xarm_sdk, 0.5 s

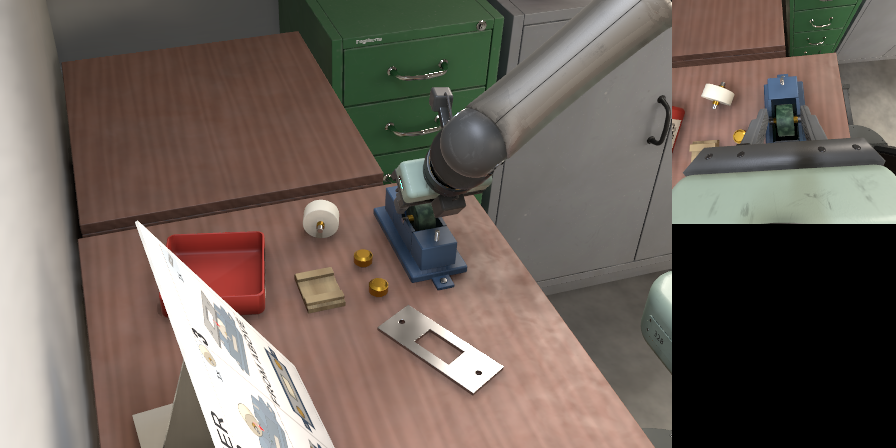R 432 -206 71, 1 -61 -79, -100 -1 0, 46. Camera 807 679 774, -22 -76 -61, -96 28 0
arm.set_servo_cartesian([431.9, -205.9, 71.3, -179.9, -37.9, -89.4])
arm.set_gripper_position(359)

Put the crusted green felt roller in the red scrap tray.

arm.set_servo_cartesian([432.0, -205.7, 68.4, -179.9, -38.0, -89.8])
